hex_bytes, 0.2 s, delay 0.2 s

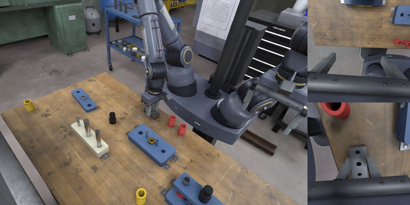R 49 618 664, 0 100 -1, -73 -1 -69, 36. L 346 346 380, 0 100 0, -70 0 71, 110. Base. Camera 636, 6 64 76, 100 -9 0

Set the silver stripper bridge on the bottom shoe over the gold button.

82E83F6E88068007E4C40800800800800800800000800800800
